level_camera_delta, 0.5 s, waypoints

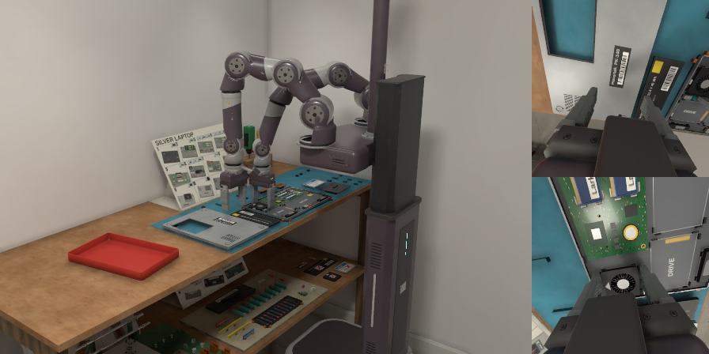R -15 759 2106, 1 100 1, 79 -1 -61, 69. L -117 696 1911, -1 100 0, 62 0 79, 80. Base. Camera 785, 0 30 95, 100 0 0

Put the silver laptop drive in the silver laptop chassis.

R534459544499501500513 L500501500500500499500 B500500500
